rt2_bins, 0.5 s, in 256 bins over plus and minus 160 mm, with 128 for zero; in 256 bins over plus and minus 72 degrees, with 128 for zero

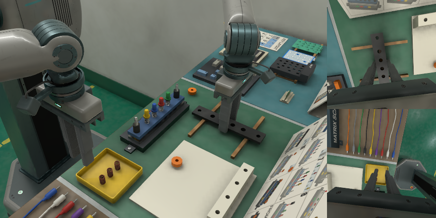R 498 -273 111, 0 0 -100, -100 4 0, 28. L 678 98 18, 0 0 -100, -4 -100 0, 40. Base. Camera 904 -568 622, -43 65 -63, 83 56 0

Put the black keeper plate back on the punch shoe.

0 128 128 128 128 128 128 200 124 126 153 128 128 144 197 128 128 128
